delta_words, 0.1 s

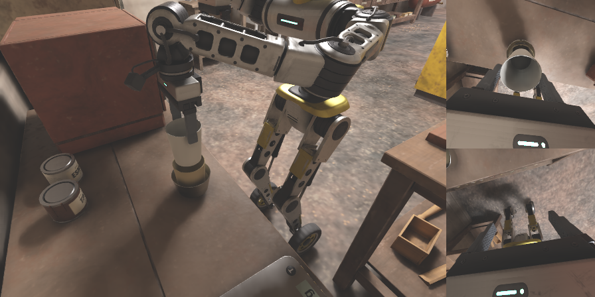R -30 198 790, 0 100 0, -49 0 87, 110. L -95 297 453, -1 100 -1, -49 0 87, 76. Camera 484, -2 62 79, 100 3 0

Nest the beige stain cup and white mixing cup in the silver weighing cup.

L down 8 tipaway 0 close 3
